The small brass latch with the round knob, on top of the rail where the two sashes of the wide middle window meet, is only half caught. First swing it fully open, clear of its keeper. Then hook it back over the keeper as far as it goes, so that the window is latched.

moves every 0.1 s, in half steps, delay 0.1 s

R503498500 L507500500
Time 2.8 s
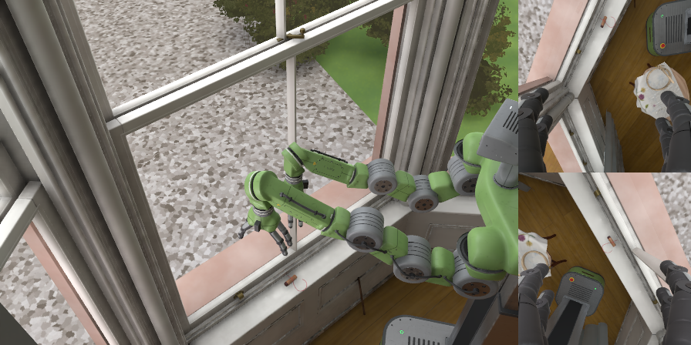C546 R512828528494600495484504599126t518426647i518574647m482574647r482426647e590790528 L490790466498600506590504458126t518574647i518426647m482426647r482574647e561758447

R503494500 L507496500
R504486499e496488501 L507486500e496490501
R506472501e496474501 L506472501e496476501
R506458501e496460501 L507458500e496464501
R506446501e496450501 L507448500e496454501
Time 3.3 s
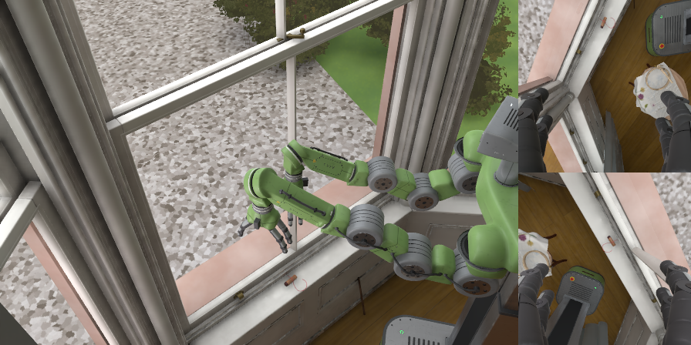C546 R512823528494600495484504599126t518426647i518574647m482574647r482426647e590784528 L490785467498600506591504458126t518574647i518426647m482426647r482574647e561752447

R504444499e494448502 L506446498e496450501
R503446500e494450502 L506448498e496452501
R503454500e496454501 L507454500e496458501
R503458500e496458501 L506458501e497462502
R504458499e496458501 L506458501e496462501
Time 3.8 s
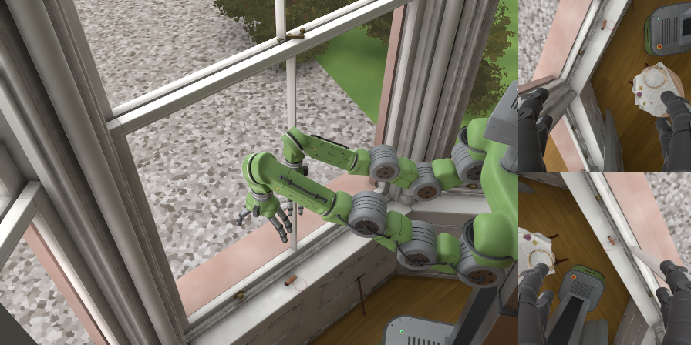C546 R512810528494600495484504599126t518426647i518574647m482574647r482426647e590774528 L490773466498600506591504458126t518574647i518426647m482426647r482574647e561741447

R506454501e496456501 L507454500e496458501
R506452501e496454501 L507452500e496456501
R506452501e496454501 L507454500e496458501
R504454499e496454501 L507456500e496460501
R503454500e494456502 L507458500e496462501
